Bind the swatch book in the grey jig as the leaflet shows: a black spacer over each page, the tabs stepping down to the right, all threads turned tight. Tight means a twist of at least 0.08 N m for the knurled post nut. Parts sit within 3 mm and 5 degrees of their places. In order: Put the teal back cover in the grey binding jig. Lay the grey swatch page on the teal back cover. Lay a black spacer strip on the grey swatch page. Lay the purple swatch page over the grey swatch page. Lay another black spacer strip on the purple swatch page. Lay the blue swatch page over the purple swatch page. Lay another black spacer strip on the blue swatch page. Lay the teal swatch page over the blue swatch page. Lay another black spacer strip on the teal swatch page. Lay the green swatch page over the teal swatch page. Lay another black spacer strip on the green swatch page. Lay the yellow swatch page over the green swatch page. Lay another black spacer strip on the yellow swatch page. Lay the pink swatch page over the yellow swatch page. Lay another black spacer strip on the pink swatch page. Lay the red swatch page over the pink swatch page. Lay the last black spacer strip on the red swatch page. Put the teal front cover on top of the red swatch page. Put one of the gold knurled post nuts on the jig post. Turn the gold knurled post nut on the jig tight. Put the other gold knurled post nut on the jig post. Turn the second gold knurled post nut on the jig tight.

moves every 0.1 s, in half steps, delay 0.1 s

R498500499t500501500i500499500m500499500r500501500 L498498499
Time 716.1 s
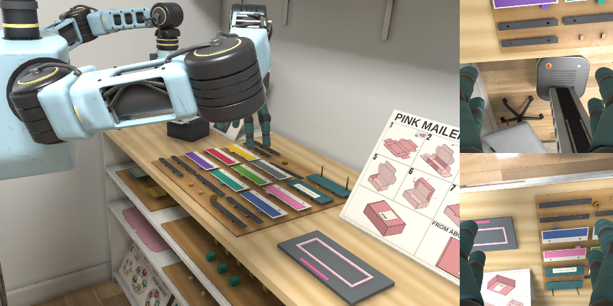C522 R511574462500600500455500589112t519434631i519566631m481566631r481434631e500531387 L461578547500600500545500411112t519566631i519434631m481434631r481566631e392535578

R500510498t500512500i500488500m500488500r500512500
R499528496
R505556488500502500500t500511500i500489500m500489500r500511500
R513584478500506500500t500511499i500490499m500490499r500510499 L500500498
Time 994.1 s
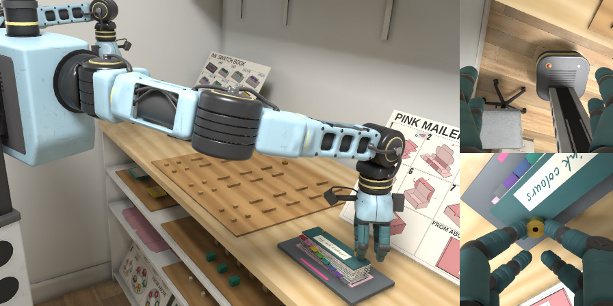C522 R573621426508600498528500596010t518487631i519513630m481513630r481487631e501549397 L412578579500600500578500438112t519566631i519434631m481434631r481566631e336535579

R481500484500658500500i500501500m500502500r500499500
R479500489500658500500t501501500
R475500498500658500500i500498500
R472500505500658500500t502501500i499497499
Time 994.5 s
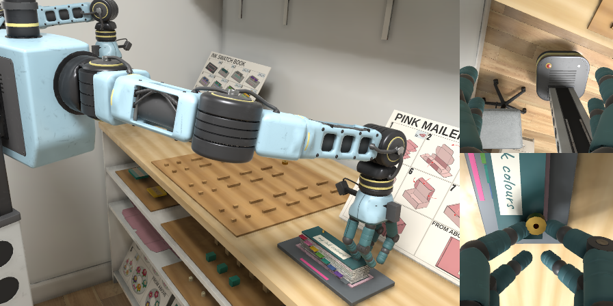C522 R572621422504600492590500543012t516487631i519515631m481513630r481487630e501550397 L412578579500600500578500437112t519566631i519434631m481434631r481566631e336536579

R473500509498658500500m500499500
R476500510498658500500m500499500
R478500510498658500500
R480500511500658500500i500499500
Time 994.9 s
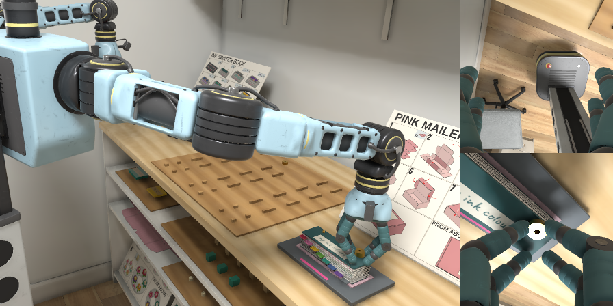C522 R568621424497600492593500463010t518487631i519514631m481513630r481487630e501550397 L412578579500600500578500438112t519566631i519434631m481434631r481566631e336536579

R483498515500658500500m500501500
R487498520498658500500
R491498523498658500500
R498500523498658500500e500506502 Le502500501
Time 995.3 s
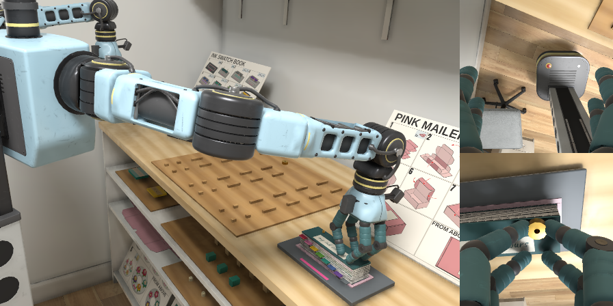C522 R565621426492600497534500406011t518487631i519514631m481513630r481487630e501549397 L412578579500600500578500438112t519566631i519434631m481434631r481566631e336536579

R502500522500656500500
R505500521500656500500t500499500
R506498517500628500500t500501500
R505498511500584500500
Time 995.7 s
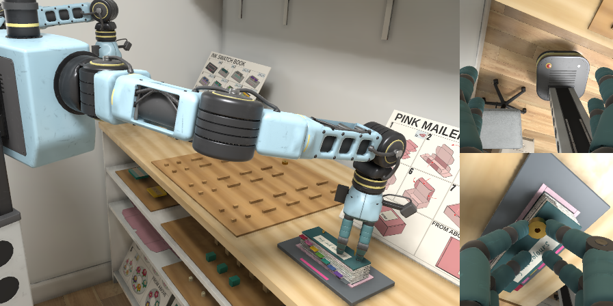C522 R566621430492600504453500412011t518487631i519514631m481514630r481487630e501550397 L412578579500600500578500438112t519566631i519434631m481434631r481566631e336536579

R500498508m500499500
hold
hold
hold
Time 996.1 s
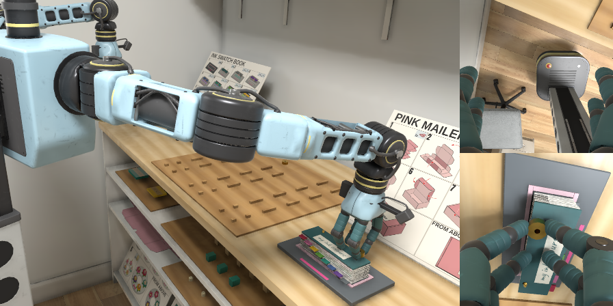C522 R567621431494600506425500434012t518486631i519515631m481513630r481487630e501550397 L412578579500600500578500438112t519566631i519434631m481434631r481566631e336536579

R498498499500500500500
hold
R498500500
R498500500
hold
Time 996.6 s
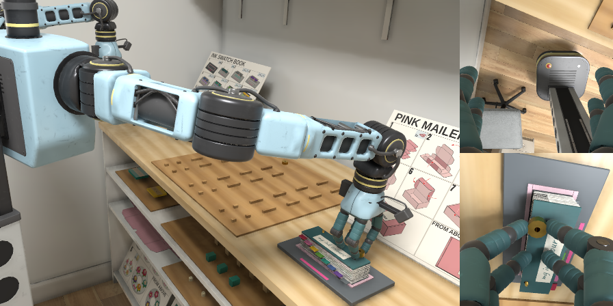C522 R567621431494600506424499435015t518486632i519516632m481513630r481487630e501550397 L412578579500600500578500438112t519566631i519434631m481434631r481566631e336536579

R498498499500500500500
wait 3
Rt500502499i500498499
Rt500501500i500499500
Rt500498500i500502500m500502500r500498500
Rt500496500i500504500m500504500r500496500
Rt500492500i500507500m500507500r500493500
Rt500494499i500507499
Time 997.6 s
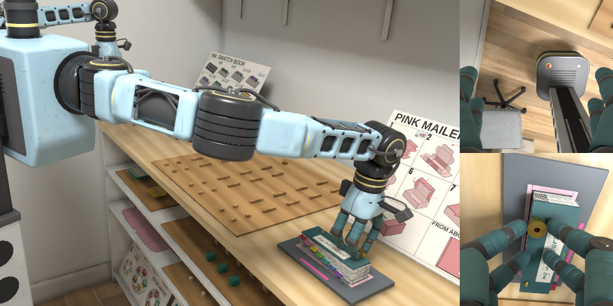C522 R567620431494600506424499435020t518482632i519519632m481515630r481485630e501550397 L412578579500600500578500438112t519566631i519434631m481434631r481566631e336536579

Rt500497499i500506499m500505500r500495500
Ri500502500m500503501
R496498499502486500500i500498500
R493500496502444500500
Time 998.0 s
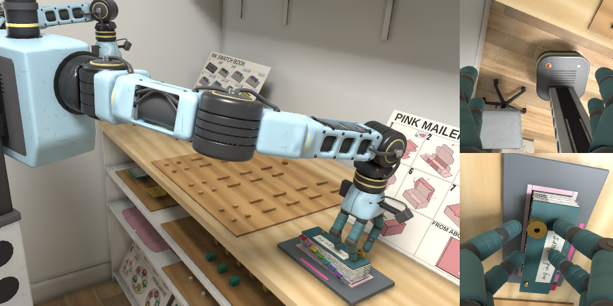C522 R567621430494600506424499435030t518478631i519524631m481520631r481479631e501550397 L412578579500600500578500438112t519566631i519434631m481434631r481566631e336536579

R487500491502400500500
R488500485500366500500
R489500480500350500500
R494500477500346500500
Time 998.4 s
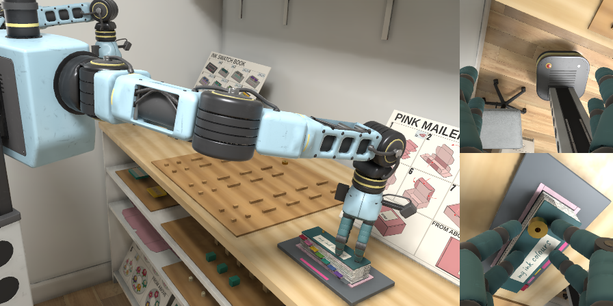C522 R565621429492600503465500406027t518478631i519522631m481522631r481479631e501550397 L412578579500600500578500438112t519566631i519434631m481434631r481566631e336536579

R500498477502344501500
R505498478500344502500
R509498479500342500500
R512498482500342500500
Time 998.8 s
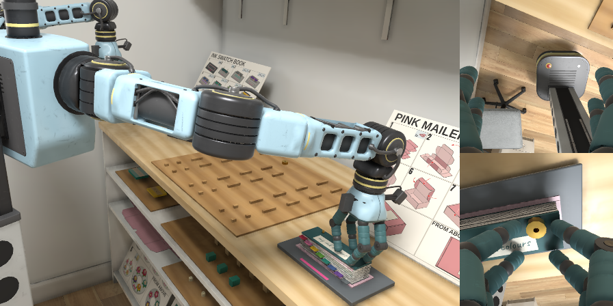C522 R565621425492600496545500411027t518478631i519522631m481522631r481479631e501550397 L412578579500600500578500438112t519566631i519434631m481434631r481566631e336536579

R515498486500342500500
R516498490500344500500
R519498493500344500500
R520498499500344500500
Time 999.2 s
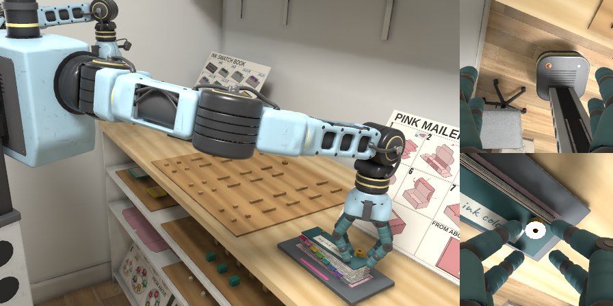C522 R568621423498600492596500473027t518478631i519522631m481522631r481479631e501549397 L412578579500600500578500438112t519566631i519434631m481434631r481566631e336536579

R519498503500342500500e500506500
R518498508500342500500
R516498512500342500500
R514498515500342500500
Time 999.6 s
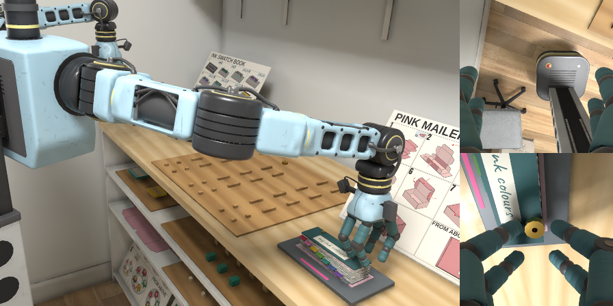C522 R572621424505600493584500554027t518478631i519522631m481522631r481479631e501550397 L412578579500600500578500438112t519566631i519434631m481434631r481566631e336536579

R511498518502344500500
R505498521502344500500
R502500522500344500500
R495500522500342500500
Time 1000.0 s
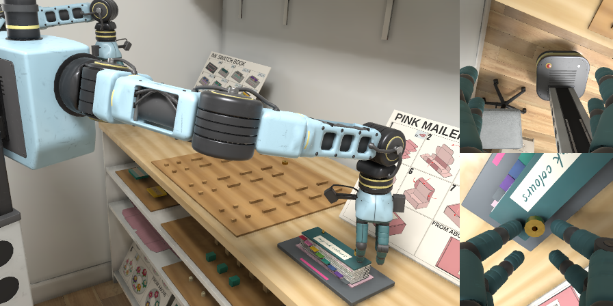C522 R574621427508600499517500599027t518478631i519522631m481522631r481479631e501550397 L412578579500600500578500438112t519566631i519434631m481434631r481566631e336536579

R491500521500342500500
R487500520502342500500
R484500517502342500500
R481500513502342500500
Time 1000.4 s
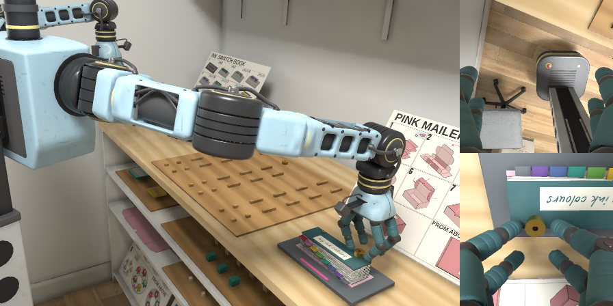C522 R573621430506600505438500579027t518478631i519522631m481522631r481479631e501549397 L412578579500600500578500438112t519566631i519434631m481434631r481566631e336536579

R478500510502342500500
R477500506502344500500
R478500502502358500500
R483500498502398500500
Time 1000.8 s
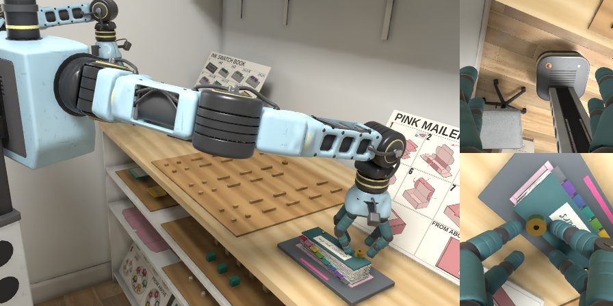C522 R570621432500600508400499508027t518478631i519521631m481522631r481479631e501549397 L412578579500600500578500438112t519566631i519434631m481434631r481566631e336536579

hold
hold
R498502499
R498502499500498498500
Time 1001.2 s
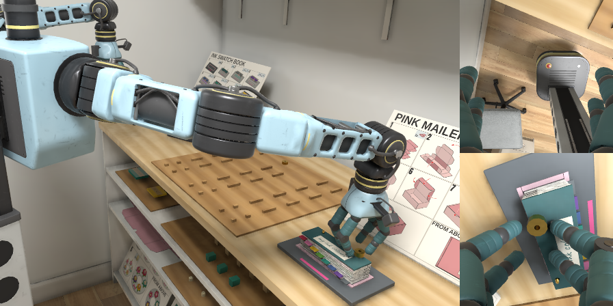C522 R568621432497600508404499474027t518478631i519521631m481522631r481479631e501549397 L412578579500600500578500438112t519566631i519434631m481434631r481566631e336536579

Ri500501501
hold
hold
R500500500t500504501i500496501m500494500r500504501
R500498500t500504500i500496500
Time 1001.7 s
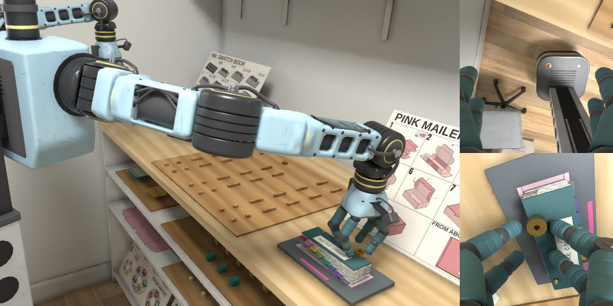C522 R568621432498600508404500473027t518478631i519521631m481522631r481479631e501549397 L412578579500600500578500438112t519566631i519434631m481434631r481566631e336536579

Rt500505500i500495500m500494500r500504500
Rt500505500i500494500m500496500r500505500
R498498499500500500500t500503499i500495498m500495498r500505498
R500498498500508500500t500506498i500490497m500491497r500510497
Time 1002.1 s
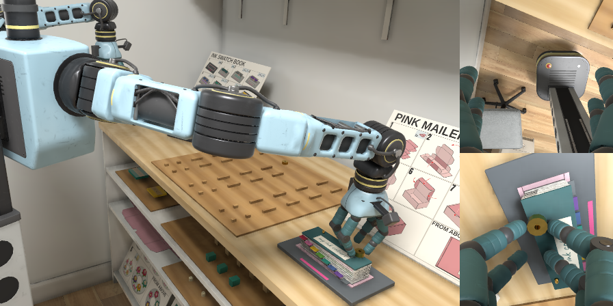C522 R568621432498600508404500473018t518484631i519518631m481515631r481483631e501549397 L412578579500600500578500438112t519566631i519434631m481434631r481566631e336536579

R506500499500546500500t500508496i500486494m500488494r500512495
R512498499500592500500t500508497i500487495m500490496
R516498498500628500500t500508497i500487495m500493497
R517498496500646498500
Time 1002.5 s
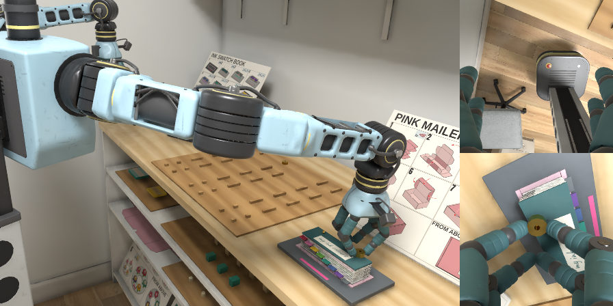C522 R569621432499600508400499491014t518485630i519516631m481506627r481493628e501549397 L412578579500600500578500438112t519566631i519434631m481434631r481566631e336536579

R518498491500654498500
R515498488500656498500
R512496482500658500500
R510496481500658500500
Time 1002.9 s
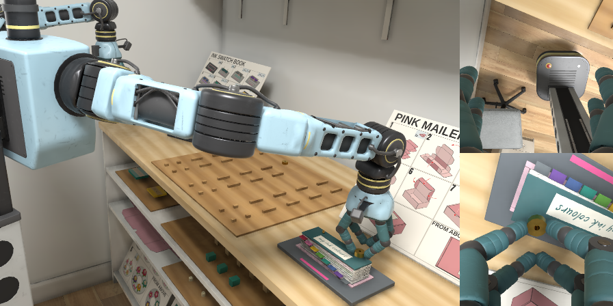C522 R572621431505600506423500564011t518487630i519514630m481505627r481494627e501549397 L412578579500600500578500438112t519566631i519434631m481434631r481566631e336536579

R505496478500658500500
R500498477500656500500
R495498479500656498500
R491498480498658499500
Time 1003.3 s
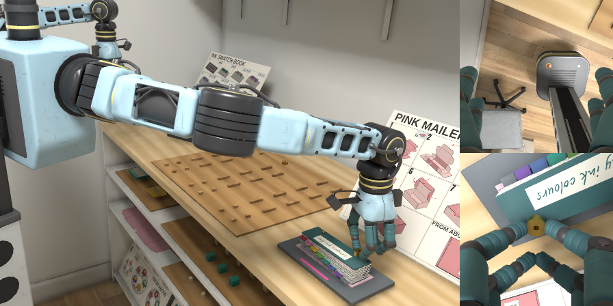C522 R574621427508600501496500600013t518485630i519515630m481505627r481493628e501548397 L412578579500600500578500438112t519566631i519434631m481434631r481566631e336536579

R485498481498658500500
R483498484500658500500
R481498489500658500500
R477496491500658500500
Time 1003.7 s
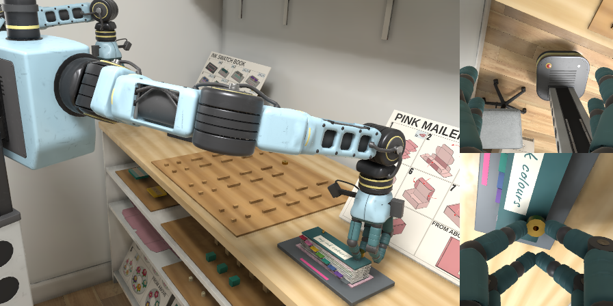C522 R573621424506600494571500570013t518485630i519515630m481505627r481493628e501548397 L412578579500600500578500438112t519566631i519434631m481434631r481566631e336536579

R474496496500658500500
R473498501500656500500e502506500
R475498506498656500500e502506500
R476498510498656500500e502506501
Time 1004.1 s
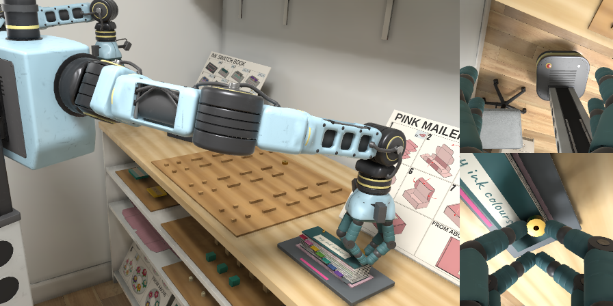C522 R569621423500600492600500494013t518485630i519515630m481505627r481493628e501548397 L412578579500600500578500438112t519566631i519434631m481434631r481566631e336536579

R479498516498658500500e504504501
R482498517500658500500i500489496m500497499r500504499e502502501
R487498520500658498500e500500500
R489498521500658500500e500500500
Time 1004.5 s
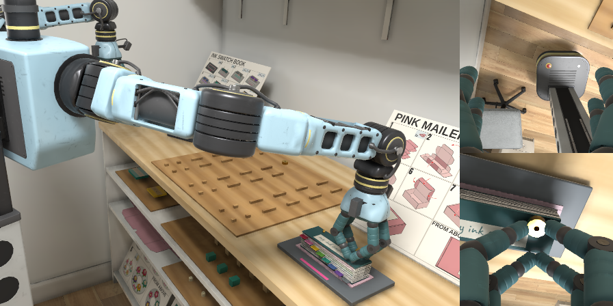C522 R566621425493600495563500422012t518486630i519515630m481505627r481493628e501549397 L412578579500600500578500438112t519566631i519434631m481434631r481566631e336536579

R493498522498658500500e500502502
R500498523500658500500
R504498522500656500500
R507498519500650500500
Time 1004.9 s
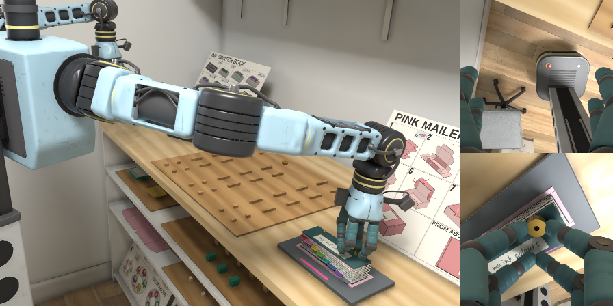C522 R565621428492600501484500401013t518486630i519515631m481505628r481493628e501549397 L412578579500600500578500438112t519566631i519434631m481434631r481566631e336536579

R505498513500610500500
R504498507500566500500t500505499i500490497m500498500r500502500
Ri500491497m500499500r500501500
Rt500504499i500492497m500501500r500499500
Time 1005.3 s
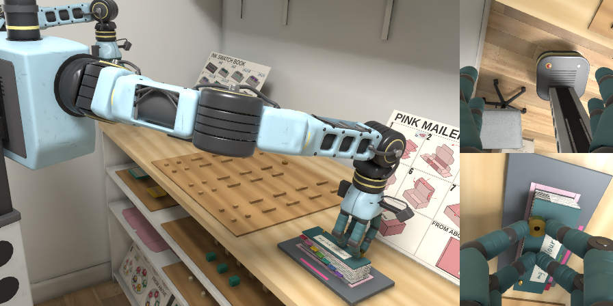C522 R566621431494600506428500431012t518486630i519515631m481505628r481493628e501549397 L412578579500600500578500438112t519566631i519434631m481434631r481566631e336536579

Rt500502500i500495498m500503501r500497501
hold
Ri500496498m500501500r500499500
Rt500501500i500498500m500499500r500501500
Rt500499499i500501500m500500499r500500499
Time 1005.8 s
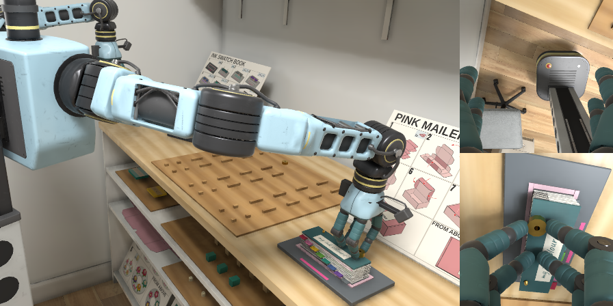C522 R566621431494600506425500434016t518485631i519517631m481508629r481491629e501549397 L412578579500600500578500438112t519566631i519434631m481434631r481566631e336536579

Rt500497500i500503500m500502500r500498500
Rt500495500i500505500m500505500r500495500
Rt500493500i500506499m500511501r500491501
Rt500496500i500506500m500511502r500491502
Rr500493502
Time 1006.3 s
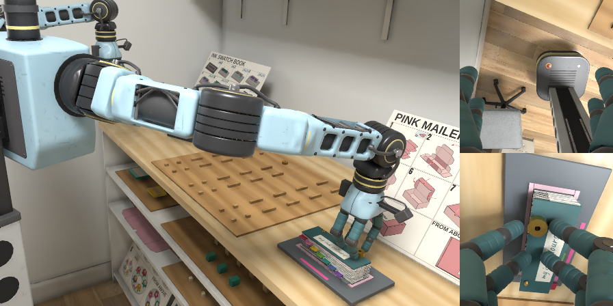C522 R566621431494600506425500434026t518479631i519522631m481514629r481485630e501549397 L412578579500600500578500438112t519566631i519434631m481434631r481566631e336537579

R496498499500492500500i500499500m500505501r500495501
R492498494500454500500
R489498488500410500500
R489496482500372500500
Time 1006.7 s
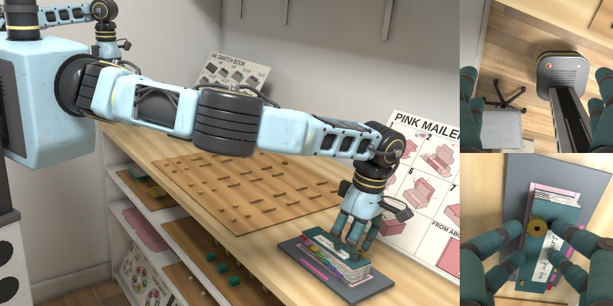C522 R566621431494600505432500426028t518479631i519522631m481521631r481479631e501549397 L412578579500600500578500438112t519566631i519434631m481434631r481566631e336536579

R491496480500354500500
R495496479502346500500
R498498478500344500500
R502498477500344500500
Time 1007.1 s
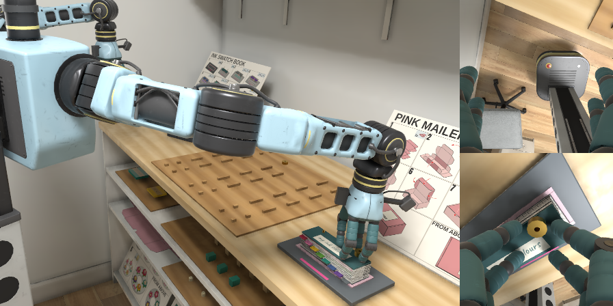C522 R565620427492600500501500400027t518479631i519522631m481521631r481479631e501548397 L412578579500600500578500438112t519566631i519434631m481434631r481566631e336536579

R507496480500344500500
R510496481500344500500
R514496484500344500500
R516498490500342500500
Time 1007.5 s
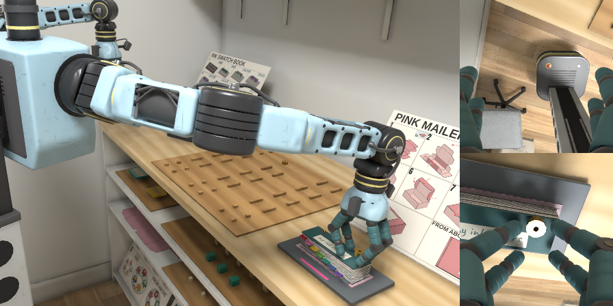C522 R567620424495600494575499433027t518479631i519522631m481521631r481479631e501548397 L412578579500600500578500438112t519566631i519434631m481434631r481566631e336536579

R519498493500342500500
R520498499500342500500
R519498503500344500500e500508500 Le502500501
R518498508500344500500
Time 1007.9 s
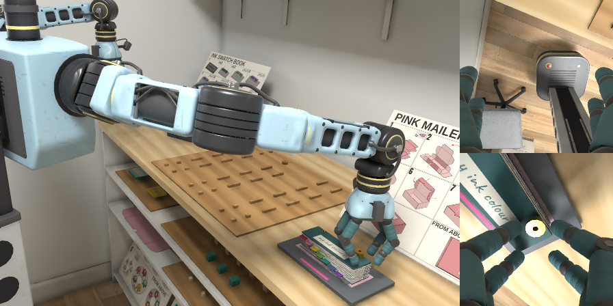C522 R570620423501600492599500511027t518479631i519522631m481521631r481479631e501548397 L412578579500600500578500438112t519566631i519434631m481434631r481566631e336536579

R518498512500344500500
R514498515500342500500
R511498518500342500500
R507498519500342500500
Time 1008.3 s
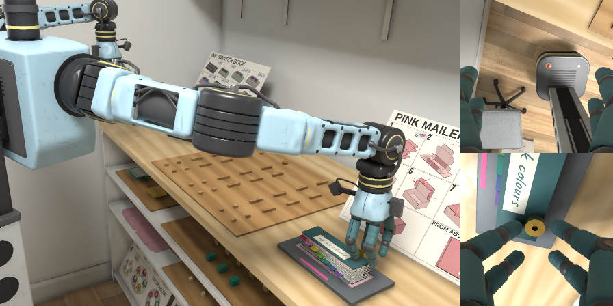C522 R573620425507600495559500581027t518479631i519522631m481521631r481479631e501549397 L412578579500600500578500438112t519566631i519434631m481434631r481566631e336537579

R501498520500344500500
R497498521502344500500
R493498522502344500500
R489498519502342500500
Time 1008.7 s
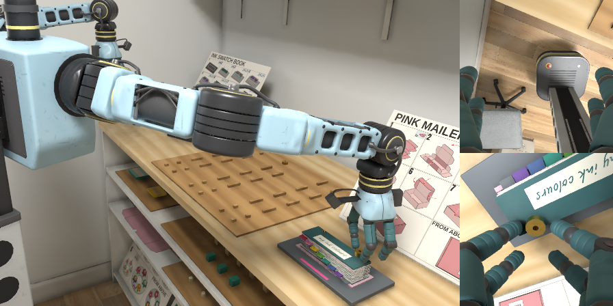C522 R574620428508600502480500598027t518479631i519522631m481521631r481479631e501549397 L412578579500600500578500438112t519566631i519434631m481434631r481566631e336537579

R484500519502342500500
R481500515500342500500
R478500512502344500500
R475498506502344500500
